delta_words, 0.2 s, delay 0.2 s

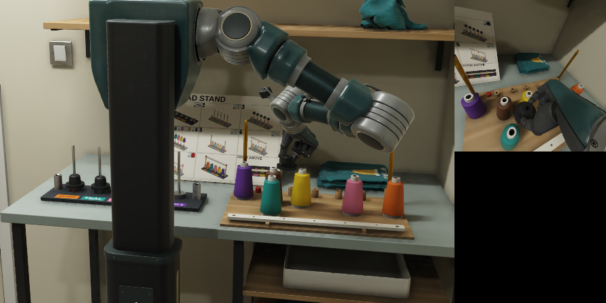R 178 438 1579, -25 93 29, 76 0 65, 18, tips 15 23 124, 15 66 125, 7 45 63, -10 43 56, -22 42 51. Base. Camera 602, 1 26 97, 100 -2 0

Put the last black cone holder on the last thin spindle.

R left 75 up 27 away 31 ccw 18 close 15t501513497i502488497m500500500r500500501l501500500 B500500500
